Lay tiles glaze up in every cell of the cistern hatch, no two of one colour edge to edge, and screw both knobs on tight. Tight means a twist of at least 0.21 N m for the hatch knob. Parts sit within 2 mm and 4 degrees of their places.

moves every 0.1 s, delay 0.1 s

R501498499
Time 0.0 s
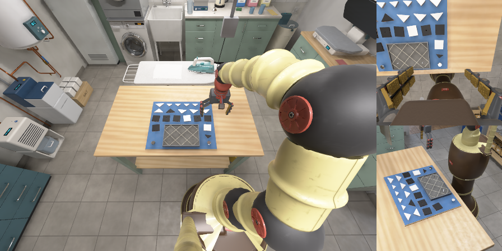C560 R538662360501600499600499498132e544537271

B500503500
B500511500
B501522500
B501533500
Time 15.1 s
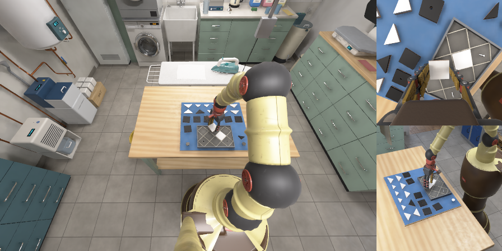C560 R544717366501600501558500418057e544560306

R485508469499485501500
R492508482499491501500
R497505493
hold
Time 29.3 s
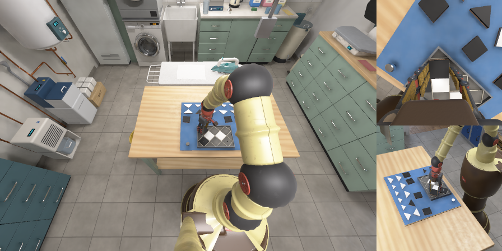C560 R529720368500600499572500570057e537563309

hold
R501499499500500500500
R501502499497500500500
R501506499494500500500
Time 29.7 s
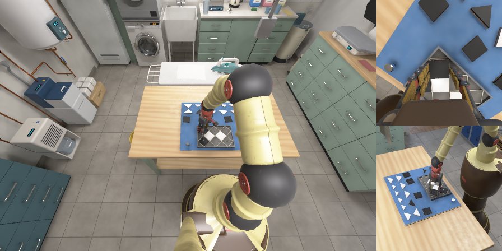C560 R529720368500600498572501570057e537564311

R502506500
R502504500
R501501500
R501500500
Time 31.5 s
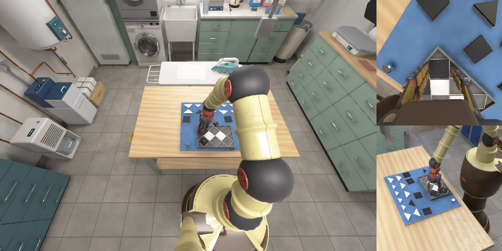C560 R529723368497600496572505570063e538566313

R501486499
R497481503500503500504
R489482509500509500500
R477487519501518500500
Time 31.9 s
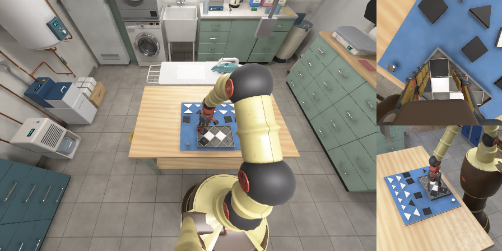C560 R527718371497600497575504566063e537563311

R465494531501528499500
R457498538501534499500
R454499540501536498500
R457500537501534499500
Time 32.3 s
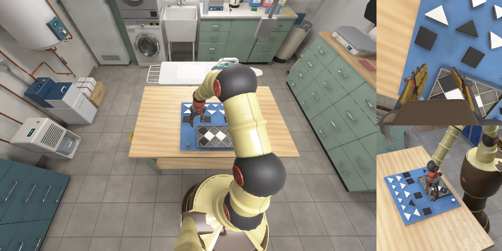C560 R511717385499600499596501526067e528569317

R462502532501531499500
R472505524501524500500
R483508515501515500500
R492508507501508500500
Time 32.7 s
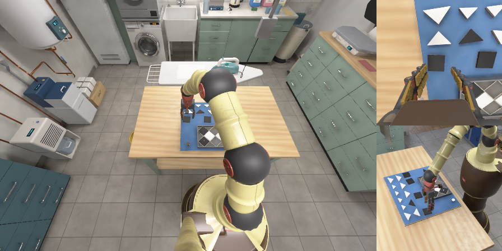C560 R499719396501600499600499492067e521577323

hold
R501499500
hold
R502499499500500501500
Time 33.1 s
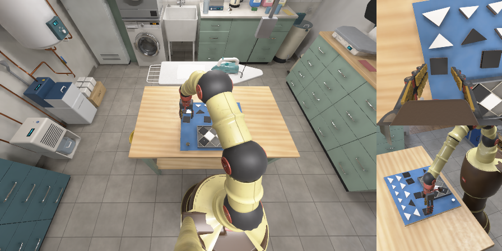C560 R498721397501600500599499489067e520578324

hold
R501498499
R500502499
R500509499
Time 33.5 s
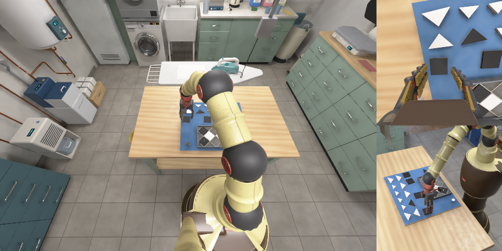C560 R498721397500600500599500489067e521578324

R501515499
R501514499
R501508499
R501503498
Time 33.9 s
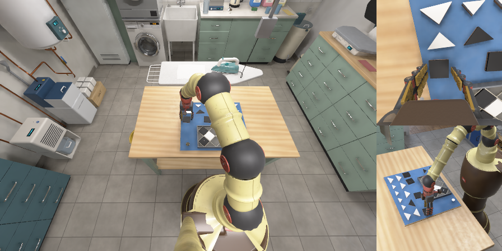C560 R498727397501600500599499489067e520582326

R501500498500500500487
hold
hold
hold
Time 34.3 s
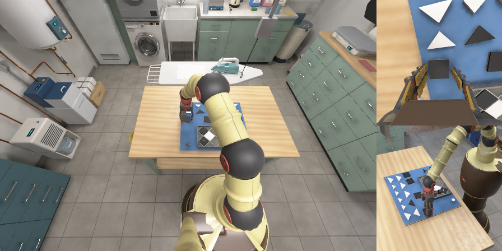C560 R498728397501600500599499489067e520582327

R501499499
hold
hold
hold
R501493499500500500495
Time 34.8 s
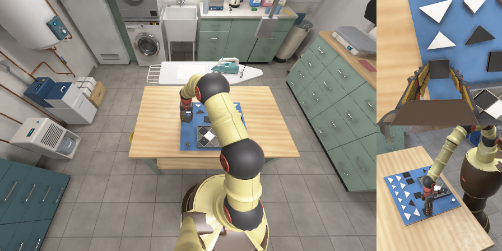C560 R498728397501600500599499489057e520582327

R501483499
R505473495500501501500
R513468487500504501500
R526474476500509500500
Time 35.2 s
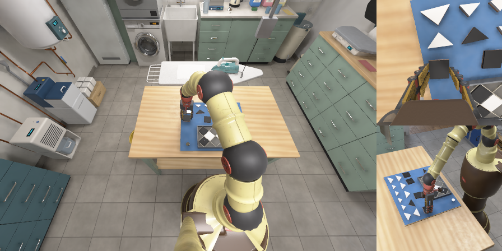C560 R500719395500600500599500486057e523575322

R538486464500514499500
R547497456499517500500
R549499454499518500500
R550499454499518499500
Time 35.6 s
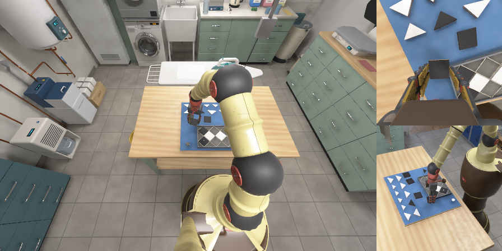C560 R517716379499600500594501465057e531565313

R549498454499517499500
R549499454499517499500
R549498454499518499500
R547500456499517499500
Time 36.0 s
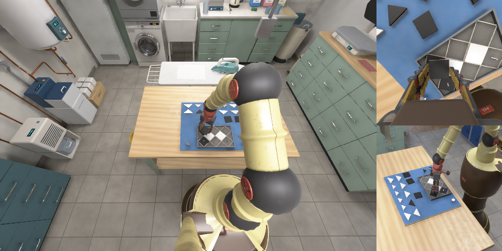C560 R536716360500600500582500442057e541558303

R542503461500515499500
R532506471500511499500
R521508481499507499500
R511507491499504499500
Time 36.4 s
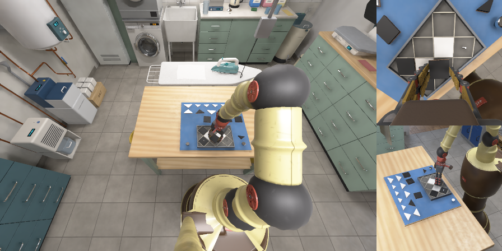C560 R549719348500600500571500429057e547556299

R504504496
hold
hold
hold
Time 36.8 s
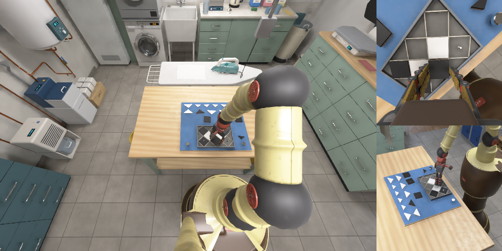C560 R550720346501600499570499428057e548557299

R501502499500500503500
R501506499501500506500
R501507499
R501504499
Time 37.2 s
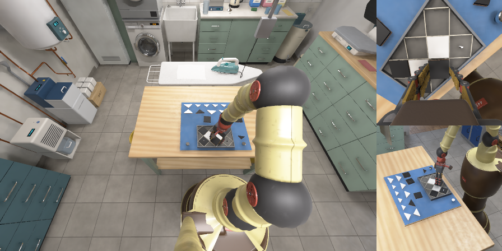C560 R550722346495600500570503428057e550559300

R502500499
R503499499501500500500
R503499498503500500500
R502499498505500499500
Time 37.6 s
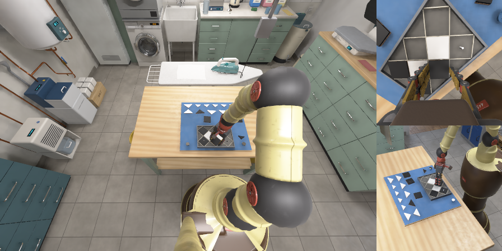C560 R550723346495600502570505428057e550559300

R502499498
hold
hold
R502499499500500499515
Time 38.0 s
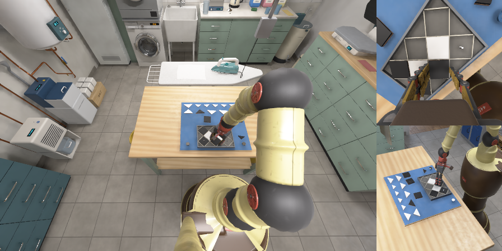C560 R550723346496600505569507428057e550558299

R502499499500500499506
hold
hold
hold
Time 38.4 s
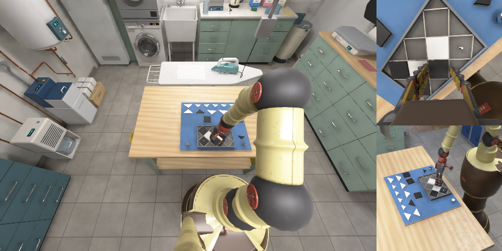C560 R550723346497600505569506428063e550558299

hold
R500494498
R500487498
R499482504500498500504
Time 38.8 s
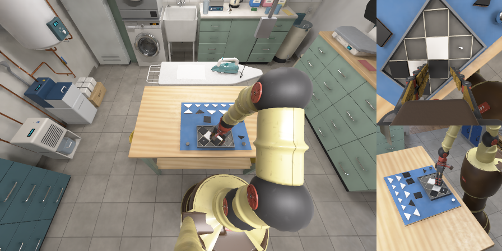C560 R550721346497600505570506428063e549557297

R498483513500494500500
R495488528499489500500
R491494543498483499500
R489498554498479499500
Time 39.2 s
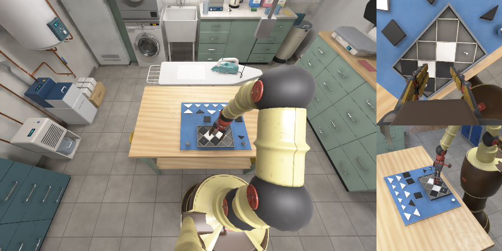C560 R548717357497600503580505440065e548557302

R488498557499478499500
R488498555500478498500
R488497553500478498500
R489499550500479499500
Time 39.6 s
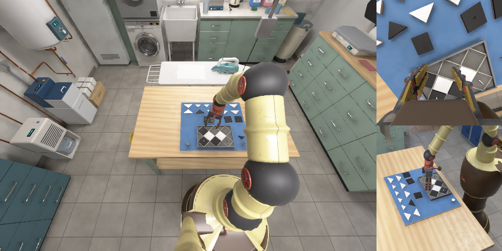C560 R543717380499600500595501468067e545565313

R490503547500482499500
R493507536501486499500
R496509523501491499500
R499507510501496500500
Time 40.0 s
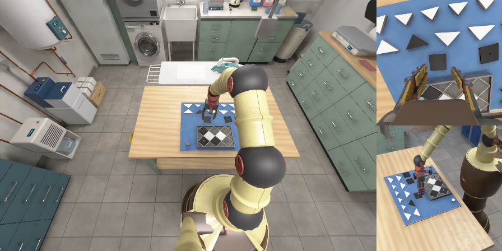C560 R540720395501600498599499489067e543574323

R500503502
hold
R501498499501500500500
hold
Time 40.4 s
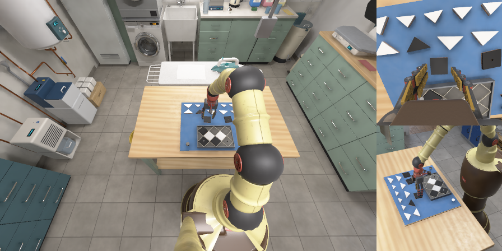C560 R540721397501600499599499490067e542575324

hold
hold
R501506499
R501513499
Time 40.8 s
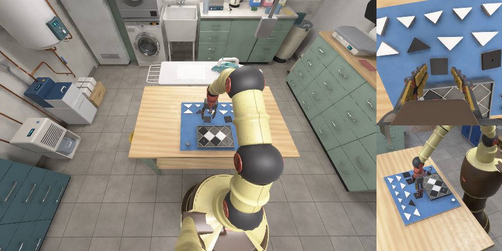C560 R540722397501600499599499490067e542575324

R501515498
R501511499
R501506499
R501502499501500500487
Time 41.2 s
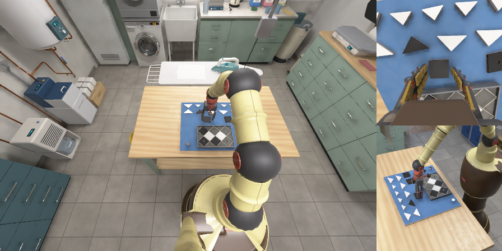C560 R540727396501600499599499490067e542579326

Re499503508
hold
hold
hold
